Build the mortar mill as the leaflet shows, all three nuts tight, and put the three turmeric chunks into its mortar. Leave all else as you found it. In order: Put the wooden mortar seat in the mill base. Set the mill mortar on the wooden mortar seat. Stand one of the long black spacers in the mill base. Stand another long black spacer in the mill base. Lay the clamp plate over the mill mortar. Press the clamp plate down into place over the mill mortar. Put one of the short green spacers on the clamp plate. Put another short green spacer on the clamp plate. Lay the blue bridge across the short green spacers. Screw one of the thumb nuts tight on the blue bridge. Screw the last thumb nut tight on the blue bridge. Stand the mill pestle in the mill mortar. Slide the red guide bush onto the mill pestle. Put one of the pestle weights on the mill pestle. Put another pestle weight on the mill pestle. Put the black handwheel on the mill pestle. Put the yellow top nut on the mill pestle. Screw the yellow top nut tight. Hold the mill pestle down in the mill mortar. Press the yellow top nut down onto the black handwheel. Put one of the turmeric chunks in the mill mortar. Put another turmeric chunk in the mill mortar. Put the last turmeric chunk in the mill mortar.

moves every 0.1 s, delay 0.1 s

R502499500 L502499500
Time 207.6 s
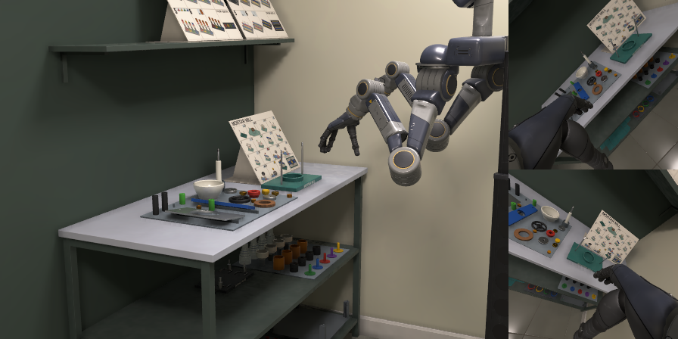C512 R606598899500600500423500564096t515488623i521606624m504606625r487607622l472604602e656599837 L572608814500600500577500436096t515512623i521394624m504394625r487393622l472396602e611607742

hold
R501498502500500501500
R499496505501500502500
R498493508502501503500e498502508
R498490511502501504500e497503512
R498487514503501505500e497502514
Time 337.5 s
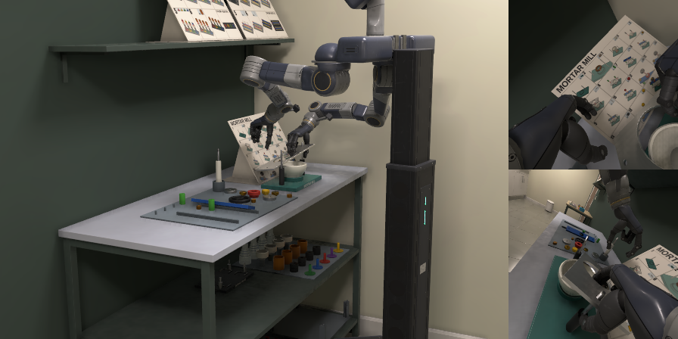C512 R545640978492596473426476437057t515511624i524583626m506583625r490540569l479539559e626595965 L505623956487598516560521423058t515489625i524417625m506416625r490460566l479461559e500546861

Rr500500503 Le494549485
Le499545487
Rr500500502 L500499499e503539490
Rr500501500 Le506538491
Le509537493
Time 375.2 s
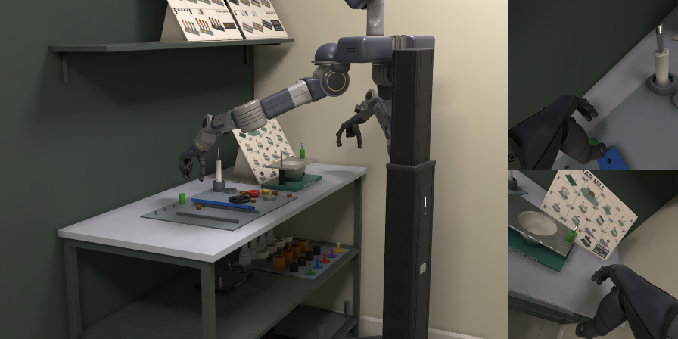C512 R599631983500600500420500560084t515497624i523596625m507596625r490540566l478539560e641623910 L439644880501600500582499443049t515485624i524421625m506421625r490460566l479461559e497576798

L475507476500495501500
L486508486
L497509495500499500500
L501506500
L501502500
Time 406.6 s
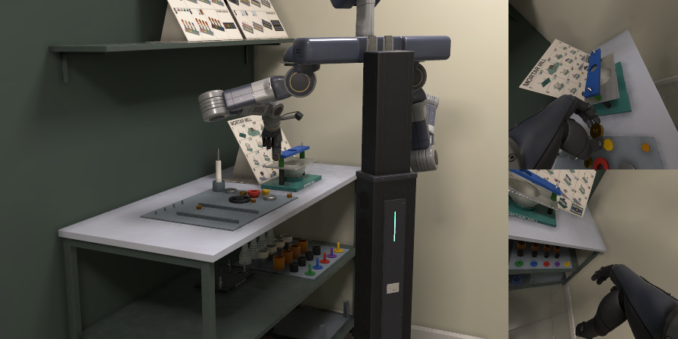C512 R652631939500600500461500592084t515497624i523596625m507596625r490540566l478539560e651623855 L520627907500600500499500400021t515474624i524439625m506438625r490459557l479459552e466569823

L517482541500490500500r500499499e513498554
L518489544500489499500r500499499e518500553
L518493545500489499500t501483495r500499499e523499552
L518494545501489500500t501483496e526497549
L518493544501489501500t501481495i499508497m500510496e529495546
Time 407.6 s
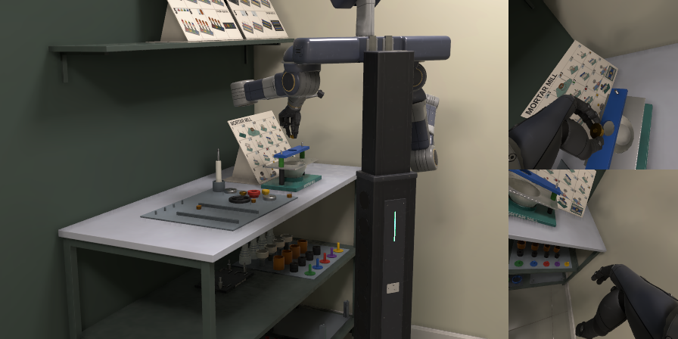C512 R652631939500600500461500592084t515497624i523596625m507596625r490540566l478539560e650623855 L539614956502600499537498407021t515474624i524438626m505438625r490457556l478458551e492564875

L517494544501489500500
L515496542501490500500
L511505532501493501500
L506513520502495501500
L502515509
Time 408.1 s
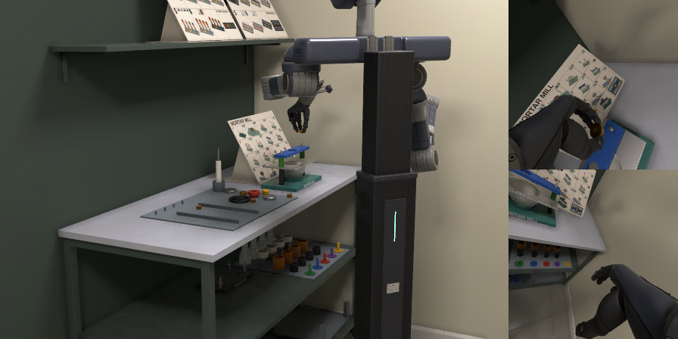C512 R652631939500600500461500592084t515497624i523596625m507596625r490540566l478539560e651623855 L548614979502600499554498416021t515474624i524438626m505438625r490457556l478458551e520560889

L498512502
L497507499
hold
hold
hold
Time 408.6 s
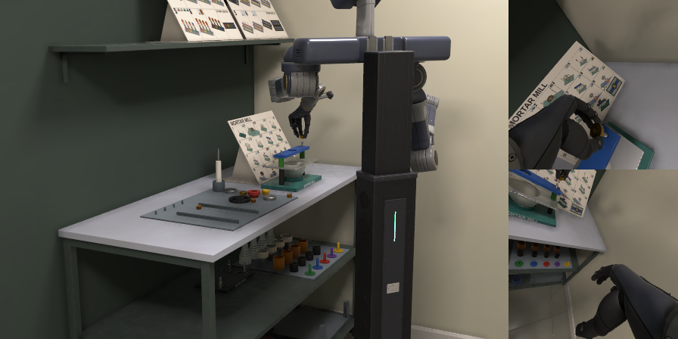C512 R652631939500600500461500592084t515497624i523596625m507596625r490540566l478539560e651623855 L548619982502600500556499417021t515474624i524438626m505438625r490457556l478458551e524563890

L499506497
L499513496
L499513497t500479494i498511496
L499510498
L499509498
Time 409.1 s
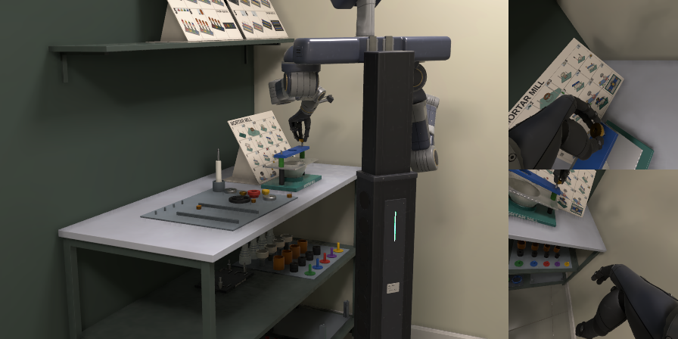C512 R652631939500600500461500592084t515497624i523596625m507596625r490540566l478539560e651623855 L548624982502600500556499417021t515474624i524438626m505438625r490457556l478458551e524565889

L500508498500503500500
L500505498500519500500e483502496
L500502498500536500500
L499501498500541500500
L499501498500540499500e479506492
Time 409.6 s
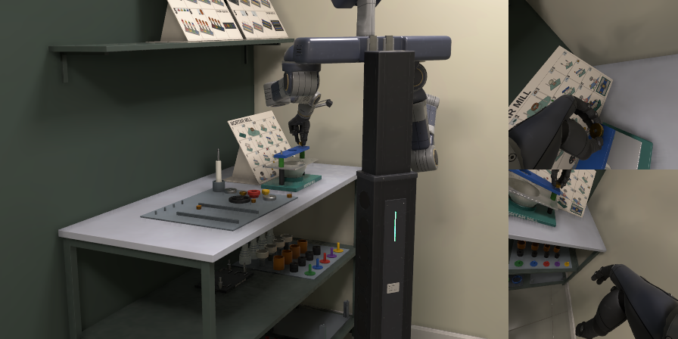C512 R652631939500600500461500592084t515497624i523596625m507596625r490540566l478539560e650623855 L549627982501600500531500405020t514474624i525439625m505438625r490457556l478458551e518567887

L499501498500537499500
L499501498500535500500
L499501498500533500500
L499501497500522500500
hold
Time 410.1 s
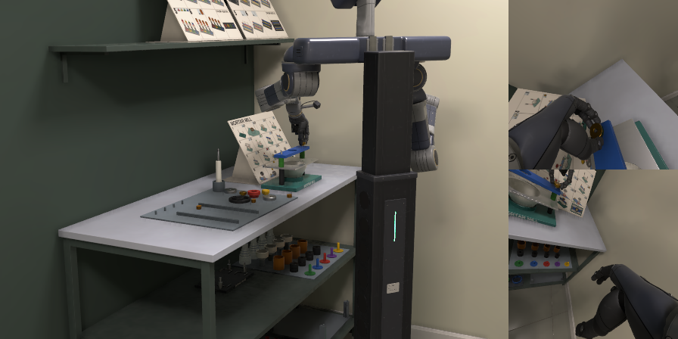C512 R652631939500600500461500592084t515497624i523596625m507596625r490540566l478539560e651623855 L549627982501600499463499407020t514474624i525439625m505439625r490457556l478458551e514570885

hold
Lt502479494
Lt502483495i498508497m500509496
L499502498t501493499i499503499m500504499
Lt500501500i500499500m500499500
L498502497t500502500i500498500m500498500
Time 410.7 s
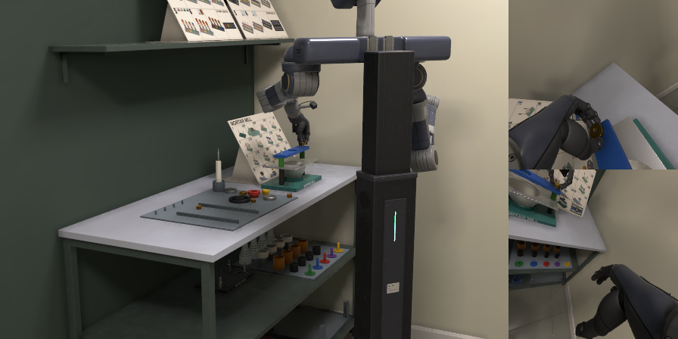C512 R652631939500600500461500592084t515497624i523596625m507596625r490540566l478539560e651623855 L549627982501600499456499410022t515475624i525439625m505438625r490457556l478458551e514571885

L498502497500499500500t500503500i500497500m500497500
L499501497500488500500t500504500i500496500m500496500
L499498497501475501500t500509500i500486500m500486500r500502503l501502502
L499497497501468501500t500507500i499485500r500502506l500502505e500505498
L500497498501465500500t500504500i499490500m501491500r500501505l501502505
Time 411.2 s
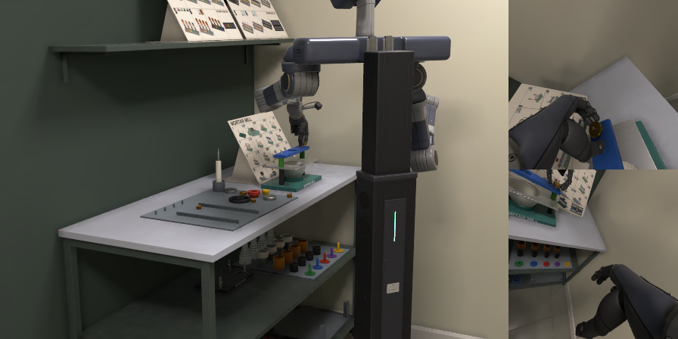C512 R652631939500600500461500592084t515497624i523596625m507596625r490540566l478539560e651623855 L548628982500600500480500402039t515482624i525428626m505428625r490459557l479460552e512571884

L501499498500462500500i499498500r500500503l500501503
L500499499500461500500r500500502l500500502
L500499494500471500500r500500502l500500502
L498499485500486500500
L501499485r500500502l500500502
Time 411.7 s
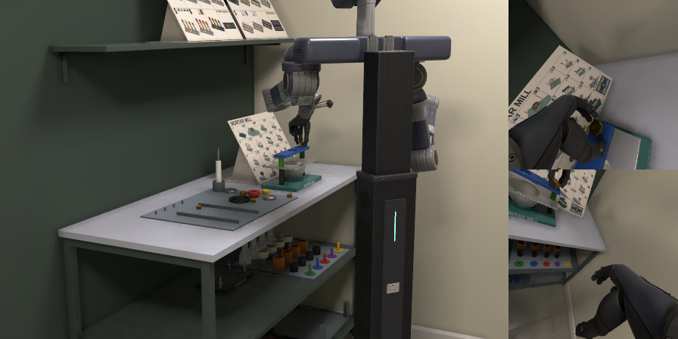C512 R652631939499600500461500592084t515497624i523596625m507596625r490540566l478539560e650623855 L549627980500600500540500408047t515484624i524423625m506423625r490459563l479461557e519571887

L511499496r500500502
L518500503l500500502
L521500501i500504500r500500502
L519499496500501500500
L514499492i500501500m501506499
